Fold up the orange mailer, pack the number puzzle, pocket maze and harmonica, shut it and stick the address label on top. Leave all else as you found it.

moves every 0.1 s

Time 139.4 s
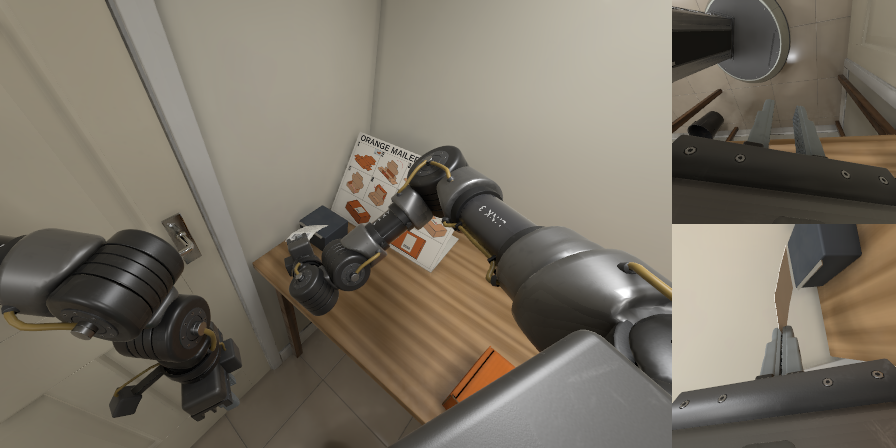C543 R477630373474535590532591474000e549572354 L457629285510599495459509591025e393539290 E475544

R503492463493480483500
R503493463493481484500
R502493465493481485500e543540487
R502492467494482487500e543556477
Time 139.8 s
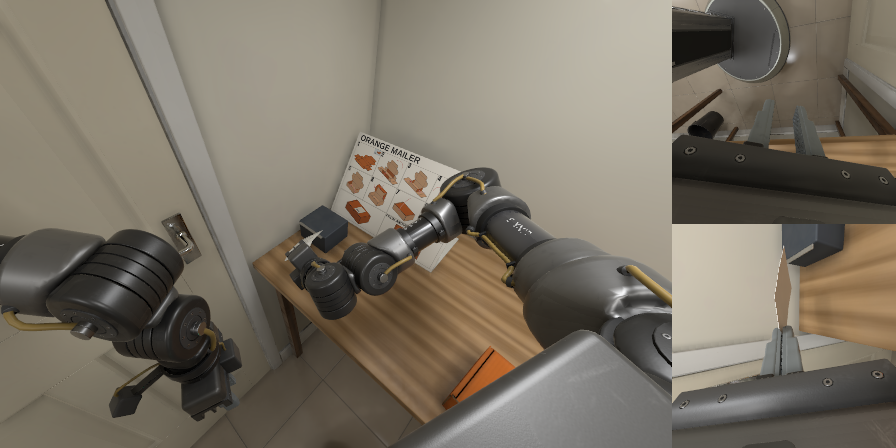C543 R478627359462550577557579477000e565580352 L457629285510599495459509591025e393539290 E475544

R501492470495483488500
R502492473496484488500
R503492474496485488500
R502492474496485488500
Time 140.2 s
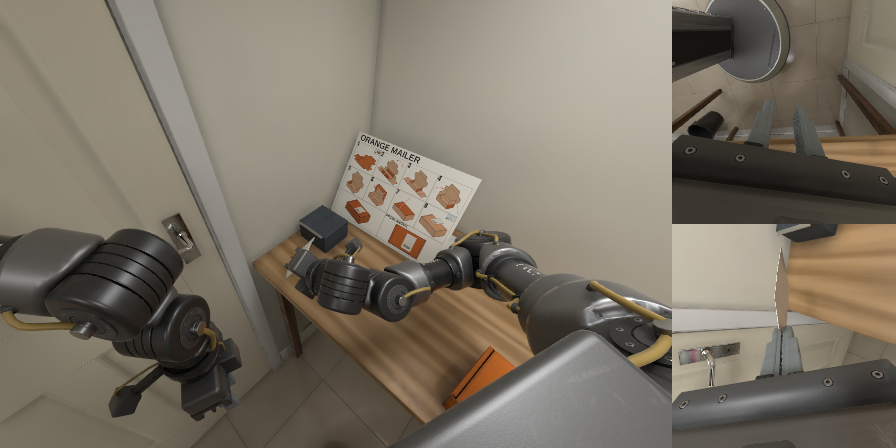C543 R479624348456563564573566486000e574606338 L457628285510599495459509591025e393539290 E475544

R502493476496486489500
R501496483497490492500
hold
hold
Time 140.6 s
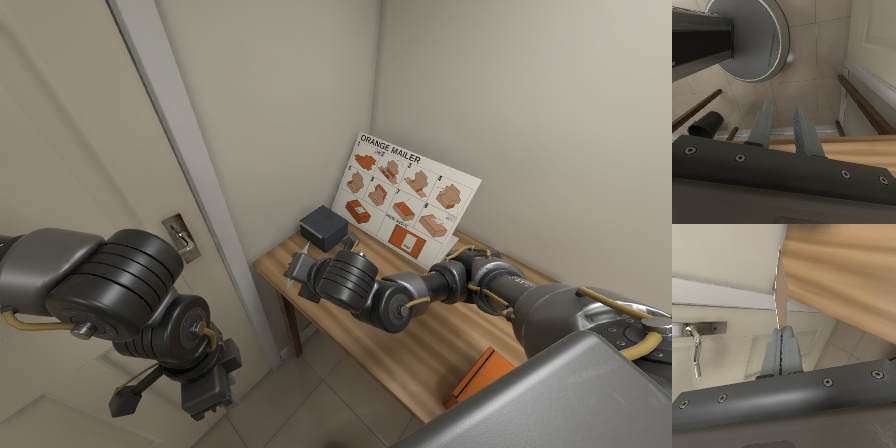C543 R480623342455569557580559493000e570613333 L457629285510599495459509591025e393539290 E475544

hold
hold
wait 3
B500500499
B500500495
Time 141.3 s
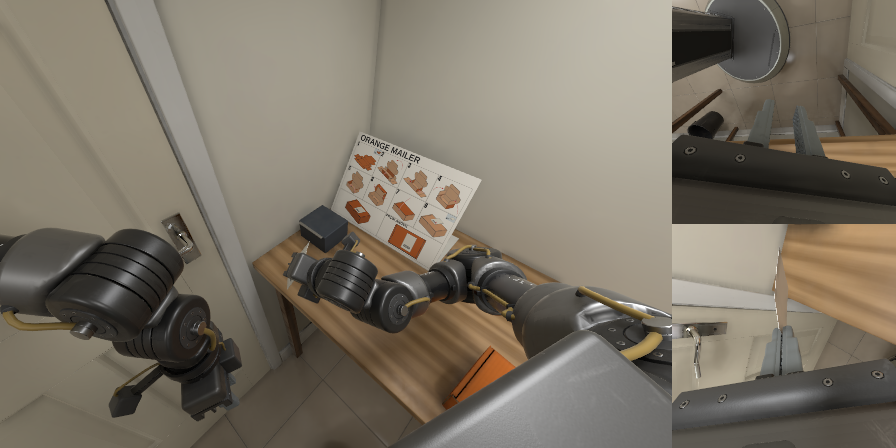C543 R480623342455569557580559492000e570613333 L457629285510599495459509591025e393539290 E475544

B499500486
R501499499 B499500477
B499500468
R502500500 B499500460
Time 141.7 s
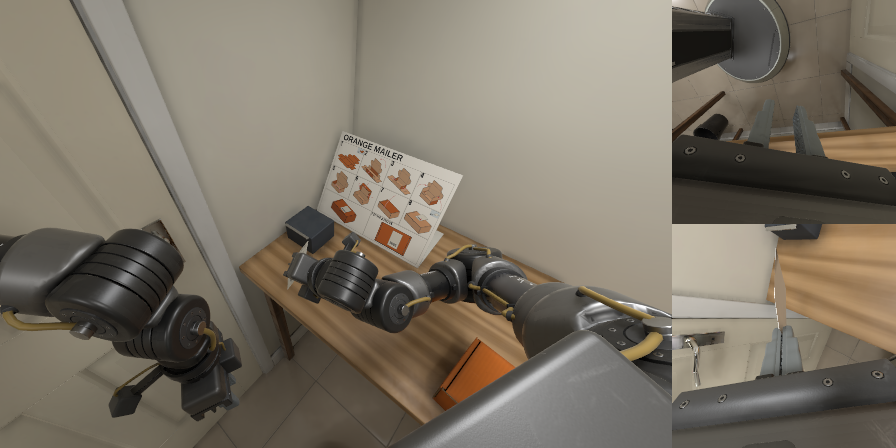C543 R480623342455569557580559493000e568612335 L457629285510599495459509591025e392539289 E475544

L501500501 B498500452
R501500500 B497500445
B497500439
B497500433
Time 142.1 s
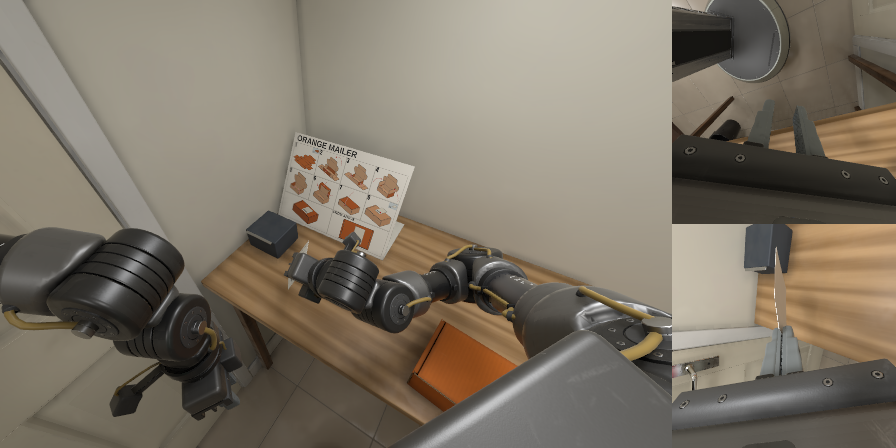C543 R480623342455569557580559492000e568612335 L457629285510599495459509591025e392539288 E475544

R501500500 B497500428
B497500423
B497500418
R501499500 B497500416
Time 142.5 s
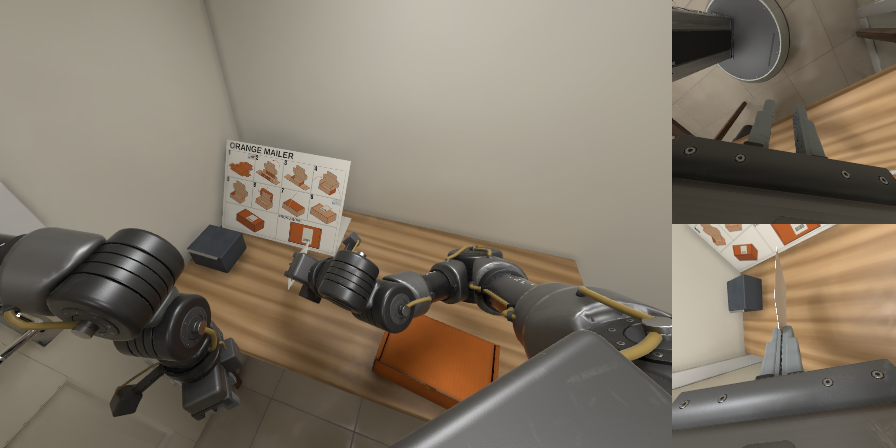C543 R480623342455569557580559492000e571612333 L457629285510599495459509591025e393539290 E475544

B496500413
B496500412
R500500499500501500500 L501500499 B496500411
B496500412
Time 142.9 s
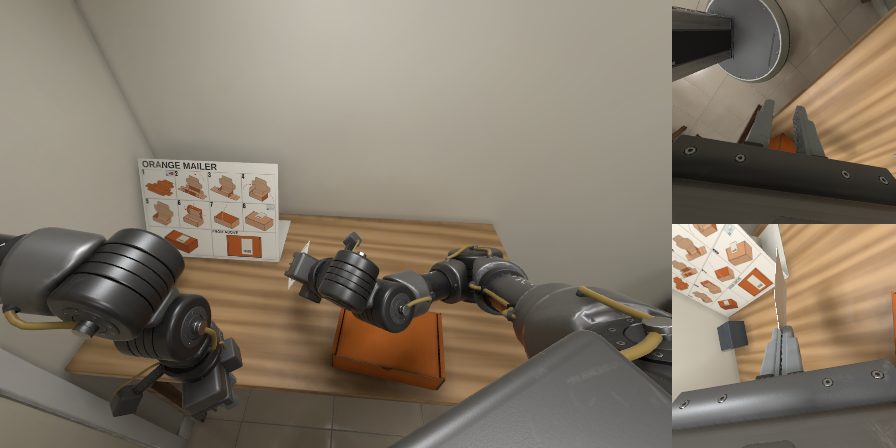C543 R480623342455569557580559492000e567612336 L457629285510599495459509591025e391539287 E475544

R500500500 B496500413
B496500415
B497500418
B497500422
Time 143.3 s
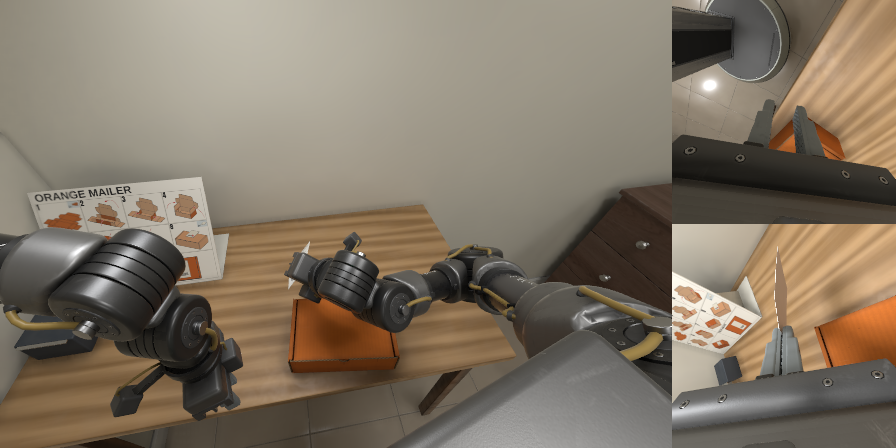C543 R480623342455569557580559492000e567612336 L457629285510599495459509591025e391539287 E475544

B497500428
B497500435
B497500441
B497500446
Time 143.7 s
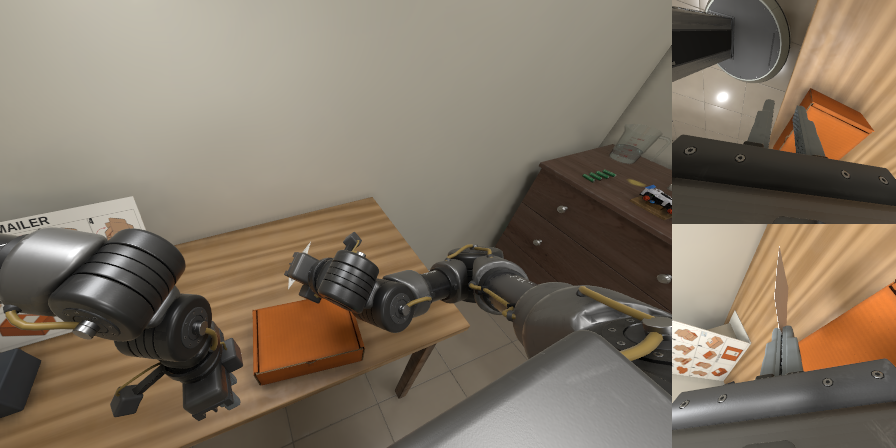C543 R480623342455569557580559492000e568612335 L457629285510599495459509591025e392539288 E475544

R499500500 B498500454
B498500461
R498500500 L499500500 B499500469
B499500478
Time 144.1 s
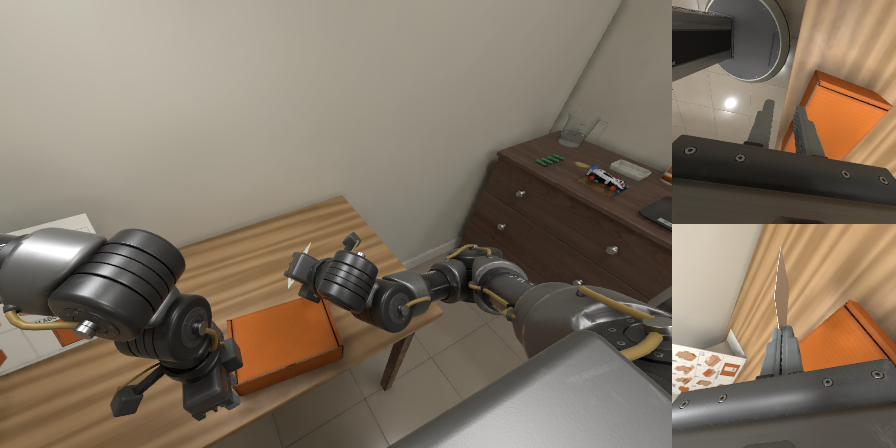C543 R480623342455569557580559492000e569612334 L457629285510599495459509591025e393539289 E475544

R499499499500499500500 B499500488
L498500499
R499500499
hold
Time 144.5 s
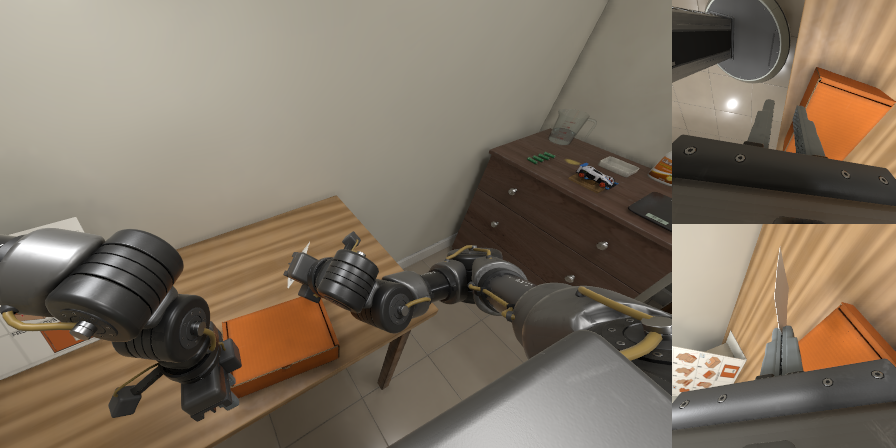C543 R480623342455569557580559492000e570613333 L457629285510599495459509591025e393539290 E475544

hold
hold
hold
hold
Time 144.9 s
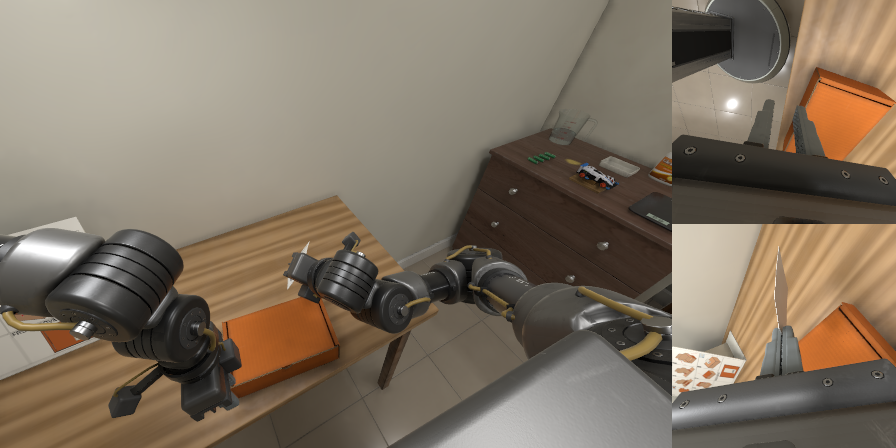C543 R480623342455569557580559492000e570613333 L457629285510599495459509591025e393539290 E475544

R498506489499500511500 L490502525505501495500
R497510479497500520500 L481504548509502491500
R497511477497500520500e540509481 L479505548509502492500
R497506483498499514500e530512479 L487503531506502495500
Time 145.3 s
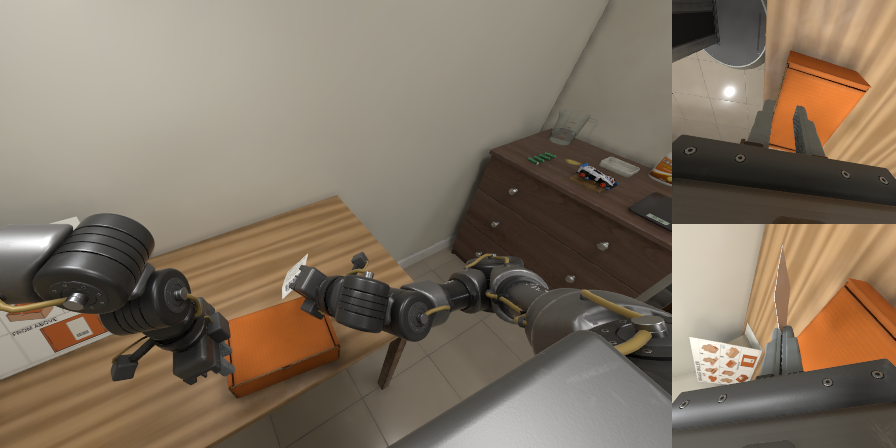C543 R479626336442559556566574491000e580614329 L452630299519598503462505592025e383543284 E475544

R495502486498498510500e516528465 L493502519504501496500
R495501487498498509500e506545444 L495501517503501497500
R497503489499499508500e495556423 L494501516503501497500
R498503492499499508500e481559406 L493501516503501497500
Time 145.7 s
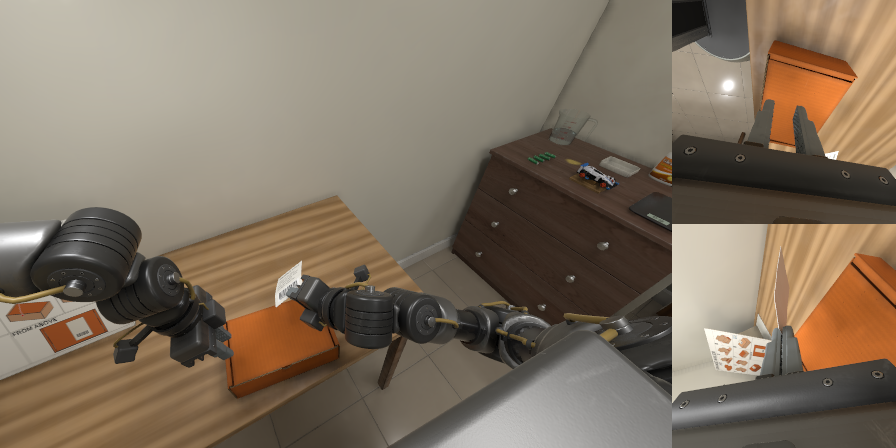C543 R477627331434553553557581490000e582629310 L449631306523597506463503593025e379545281 E475544

R502506493499500507500e467554389 L492502517504500497500
R503509490498501510500e456542366 L490502524505501496500
R504512486497502514500e460524365 L487503532506501494500
R502511483498502518500e474505387 L487502530506501494500
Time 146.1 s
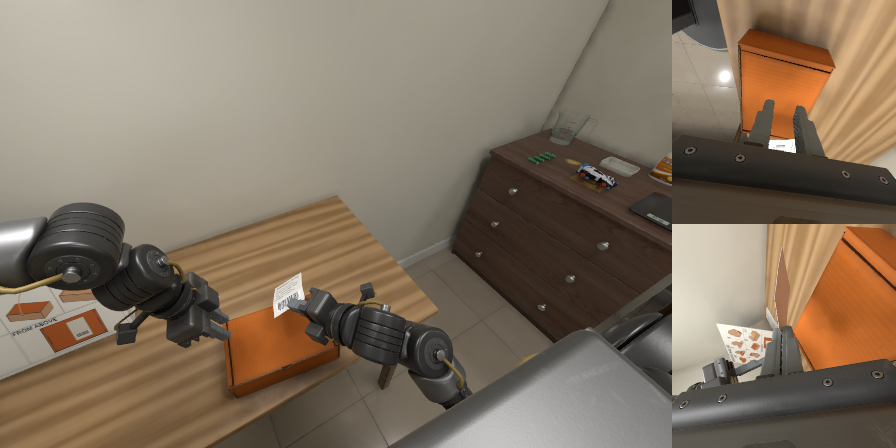C543 R477630327428546551547588487000e569646264 L446631315528595511464500593025e375548278 E475544

R500509481498501519500e490494415 L492502517
R499509481498501519500e500490437 L508501510501500500500
R499508482498501519500 L529500512499500504500
R500508483498501518500 L543500517498500506500
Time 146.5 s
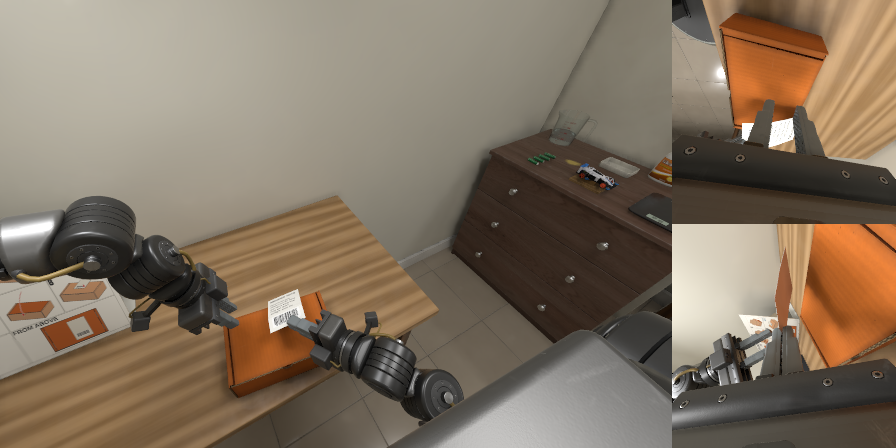C543 R477634319418525551520597484000e568643237 L451632322529595513465498594025e378549281 E475544

R500508485498500516500 L546500518498500506500e553491537
R500511488499500511500e506492480 L541502517498500505500
R499516493500500506500e503496488 L537505515499500505500
R499520496500500502500 L532511512499500504500
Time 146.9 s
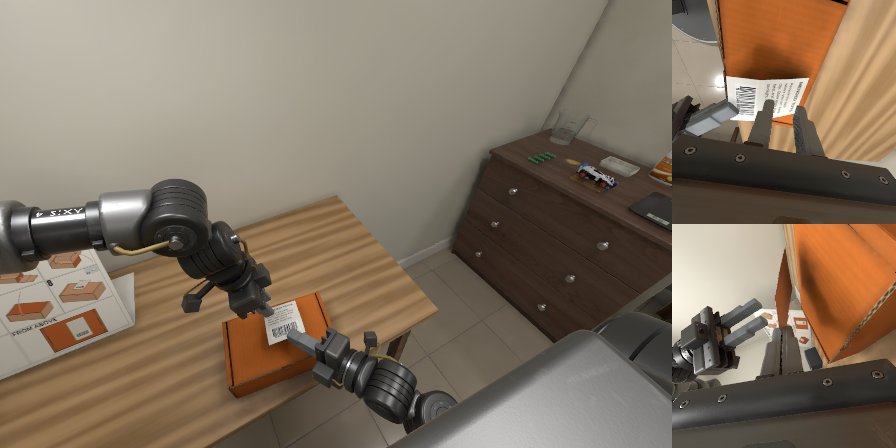C543 R477639315415515551507598483000e570640228 L466633328522597511465498594025e397548293 E475544

R500519497 L529514511499500504500
R502518496 L521519508
R502517496 L511520504
R501515496 L502520501
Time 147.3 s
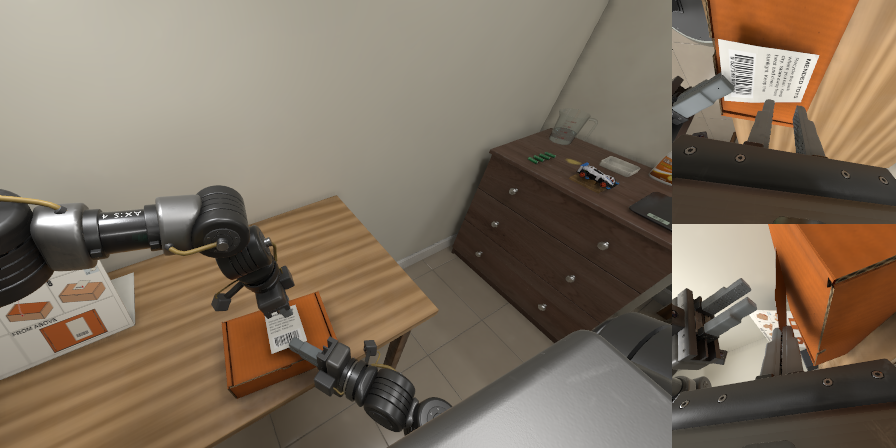C543 R477647313415515551506598483000e570639226 L473641331519598509465498594025e408552298 E475544

R500513496 L499520500500500500500
R500509497 L499519500
R501505499 L500518500499500500500
L500517500498500499500
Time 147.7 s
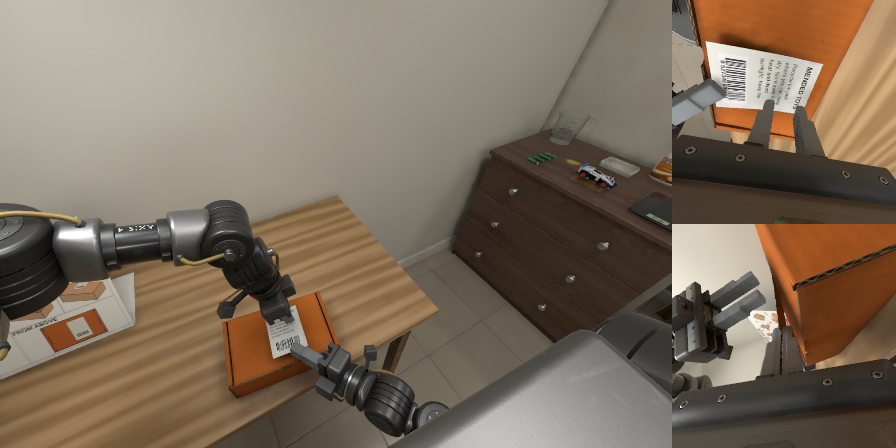C543 R478650313415515551507598482000e571638225 L473647331519598509465498594025e410557298 E475544

L500515500496500499500
L499512500496500499500
L500510500498500499500
R500498500500500500513 L500507500501500500500
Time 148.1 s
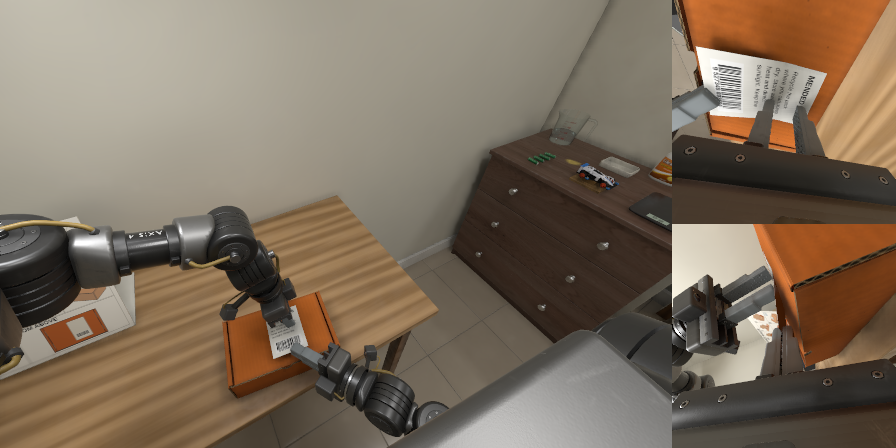C543 R478650313415515551507598482000e572638225 L473652331520598504465503594025e411561298 E475544

R500496500 L500505500504500501500
R501495499 L500504500507500503500
R502496499 L500505500509499504500e500499500
R505499497 L500503499508499503500e499497500
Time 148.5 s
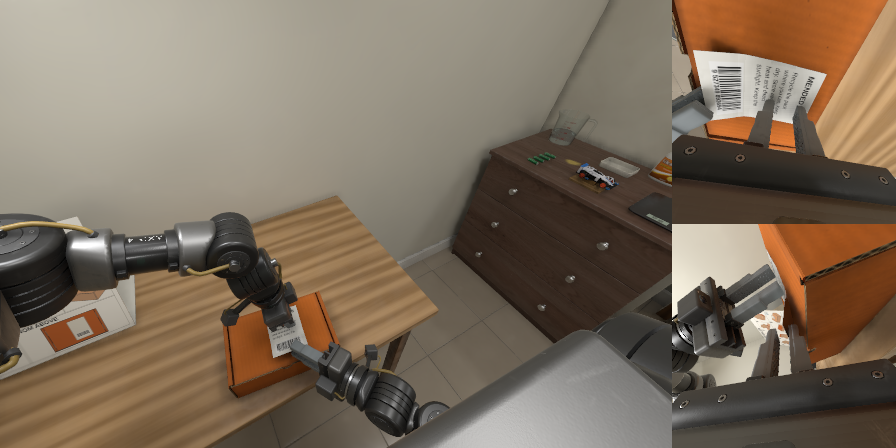C543 R478649313415515551507598482013e572638225 L473653331518598512465495594024e410561298 E475544

R508498496
R516497495 L500504500
R525495496
R532496500
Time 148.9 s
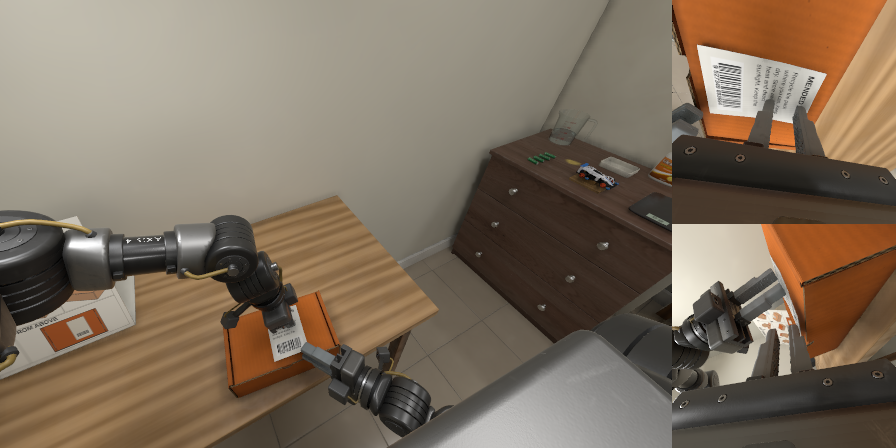C543 R485647311415515551507598482013e578636223 L473652331517597515465491593024e410560298 E475544

R533497508
R531497515500498500507 L501500499499500500500
R527495519500496500500 L501493497495500498500
R524492521500494500514 L505487490494500497500
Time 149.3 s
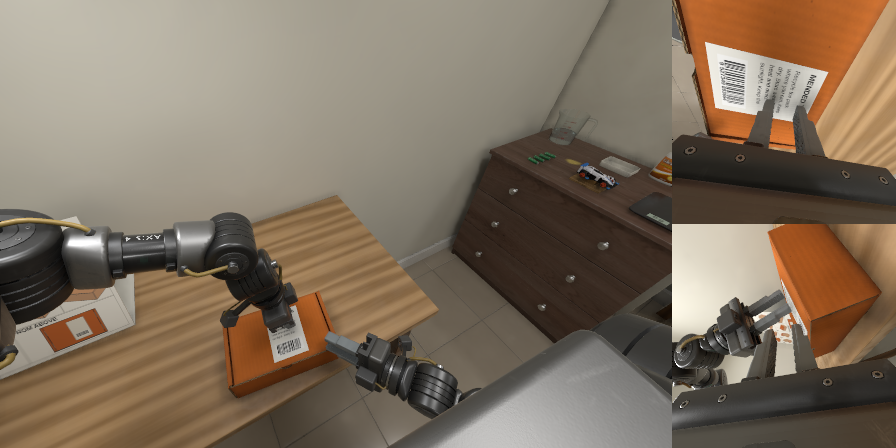C543 R497645316414515548507598483026e591635229 L473651330518598511464496593025e410559298 E475544

R523491520500494500500e530497535 L508484479496500498500
R523491520500494500506e529495534 L512489469
R522492518500494500500e528493533 L511498469499500500500
R521492518500493500506e527492533 L509507478497500499500
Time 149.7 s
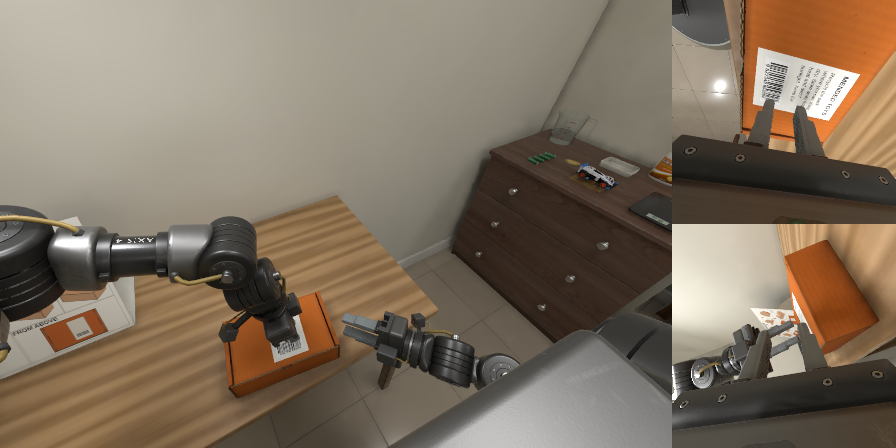C543 R505642323410515541509598483033e603633243 L477647321519598509464498593025e409558298 E475544

R520493519500494500500e525490532 L504514489496500499500
R520493519500494500506e523489530 L501515497496501498500
R519494518500495500500 L500513500
R519492517500495500505 L500508500501500500500
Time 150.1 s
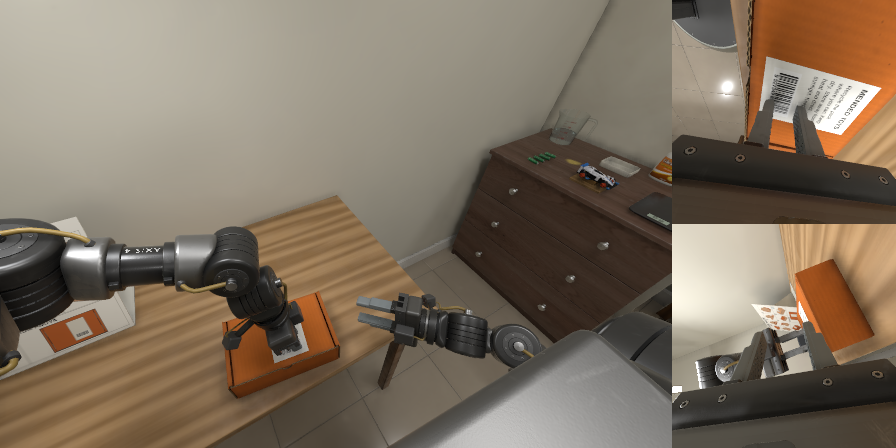C543 R514639331407515533510598484050e612629254 L478653318521598505465503594024e409562297 E475544

R518493516500495500500 L500504499504500502500
R515494513500495500500 L500504499506500503500
R508498508 L500503499508500503500
L500503499507500503500
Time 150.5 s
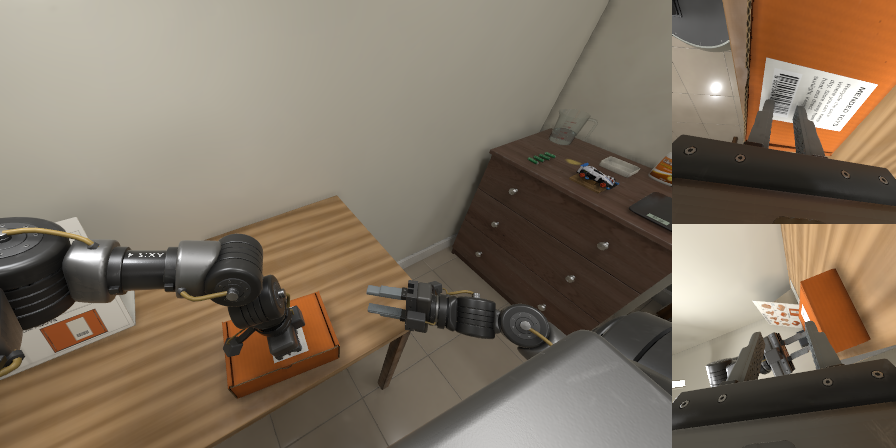C543 R519637335405515528511598484050e617625262 L478653318517598514465493593024e410562298 E475544

hold
L497493498499500500500
L491474497494500497503
R500500500 L480462495494500496510
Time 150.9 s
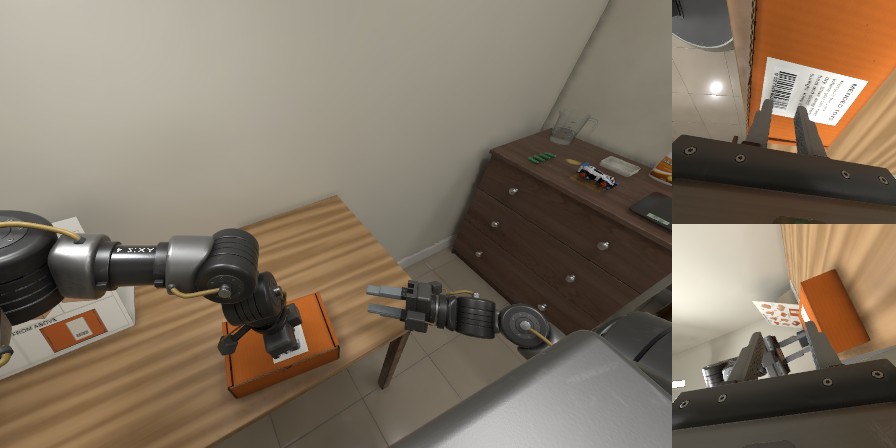C543 R518637335405515529511598484050e617625261 L476647317518598511465496593034e409560297 E475544

L467465490497500495500e457474484
L459475485500500495507
L455479485502500495500
L457482486502500496507
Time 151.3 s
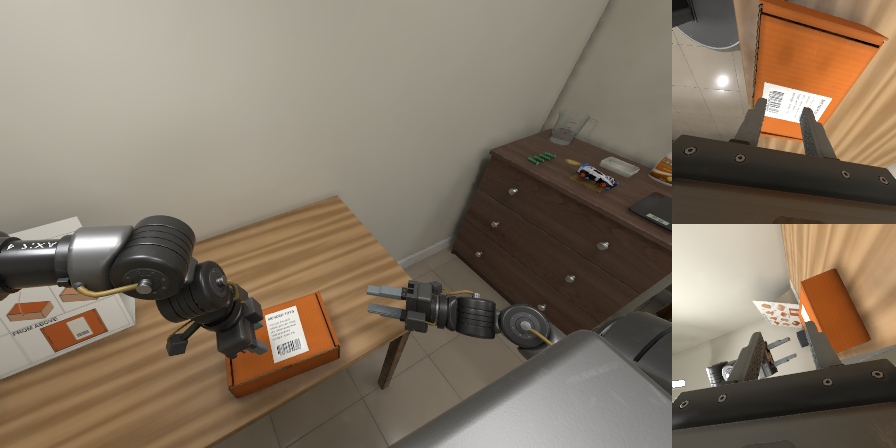C543 R519637335405515529511598484050e618625262 L461637312524596512465497593048e390552290 E475544

L459483487501500497500
L462484487501500497506
L465485488501500496500
L466485489501500496505
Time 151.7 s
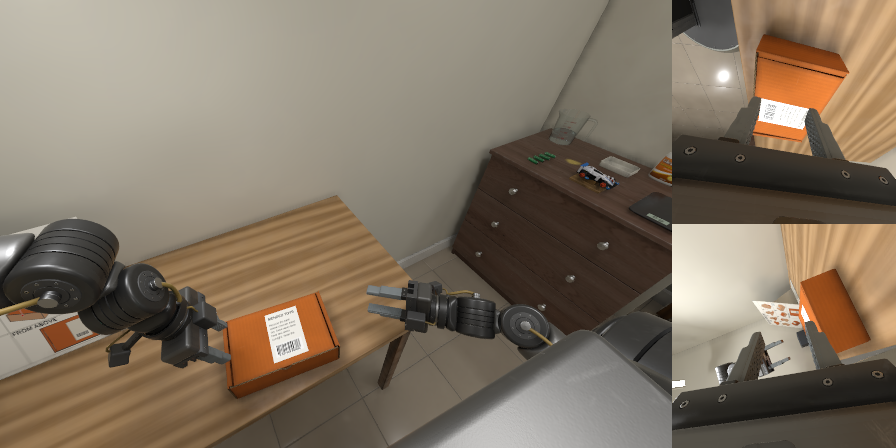C543 R519637335405515529511598484050e617625262 L447631307528595513464497593055e373549276 E475544

L468487489501500497500e470490467
L476490491
L487495496500500499500
hold
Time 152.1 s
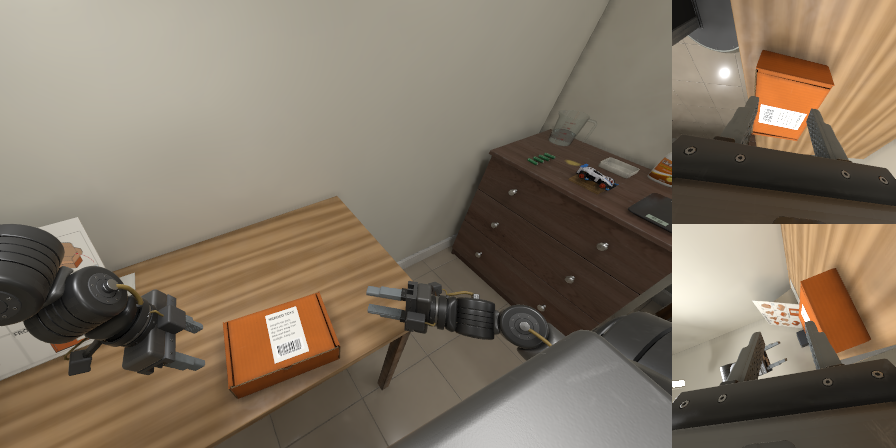C543 R519638335405515529511598484050e618625262 L438628304531594514464497593060e364546267 E475544

hold
hold
hold
hold
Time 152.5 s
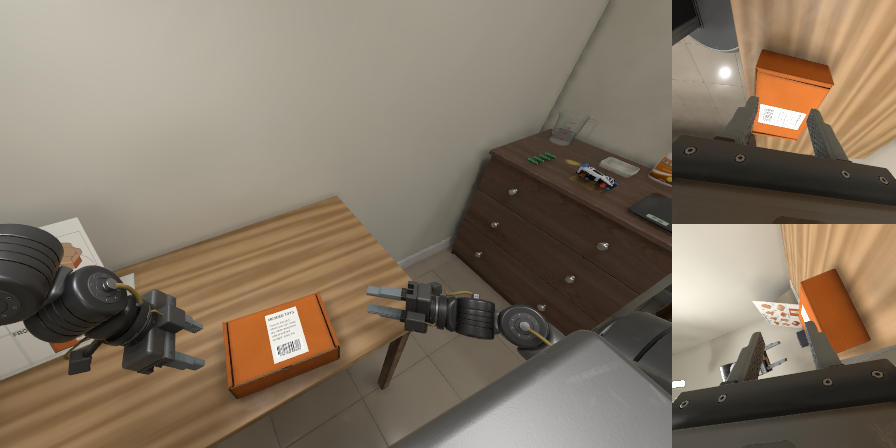C543 R519638335405515529511598484050e617625262 L437628304531594514464498593060e364546266 E475544

hold
hold
hold
hold
